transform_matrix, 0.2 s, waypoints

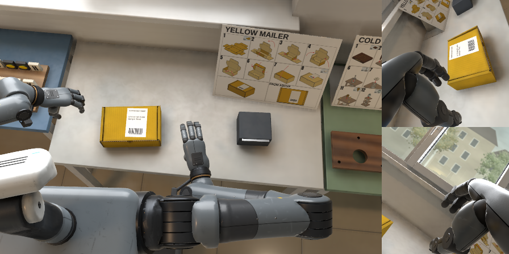R 390 -230 188, 75 15 -64, 63 11 77, 60, tips 17 8 124, 27 84 125, 6 85 124, -16 85 121. L 471 174 183, 0 0 -100, -42 91 0, 60, tips 17 -8 124, 27 -85 125, 6 -85 125, -16 -85 121. Base. Camera -21 -242 1298, 37 0 -93, 2 -100 1
right matrix: -0.191 0.633 0.751 0.390 0.982 0.114 0.153 -0.230 0.012 0.766 -0.643 0.188; gripper: 0.060; thumb: 0.017 0.008 0.124; index: 0.027 0.084 0.125; middle: 0.006 0.085 0.124; ring: -0.016 0.085 0.121
left matrix: -0.906 -0.424 0.000 0.471 -0.424 0.906 -0.003 0.174 0.001 -0.002 -1.000 0.183; gripper: 0.060; thumb: 0.017 -0.008 0.124; index: 0.027 -0.085 0.125; middle: 0.006 -0.085 0.125; ring: -0.016 -0.085 0.121
base: 0.000 0.000 0.000

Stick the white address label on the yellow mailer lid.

done
